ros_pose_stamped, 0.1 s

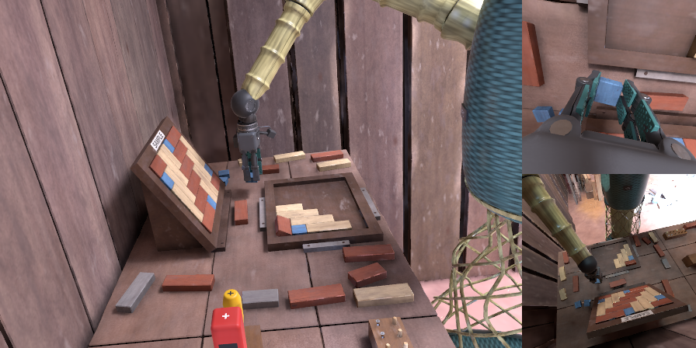R 772 -221 81, 0 0 -100, -6 100 0, 39. Base. Camera 408 970 642, 25 -87 -42, -97 -23 -10
pose: {position: {x: 0.7719, y: -0.2208, z: 0.0807}, orientation: {x: -0.029, y: 1.000, z: 0.001, w: 0.001}}
gripper: {position: 0.0386}
base: {forward: 0.0000, left: 0.0000, turn_left: 0.000}

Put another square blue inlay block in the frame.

pose: {position: {x: 0.7328, y: -0.1928, z: 0.0822}, orientation: {x: -0.060, y: 0.998, z: -0.001, w: -0.005}}
gripper: {position: 0.0289}
base: {forward: 0.0001, left: 0.0000, turn_left: 0.000}
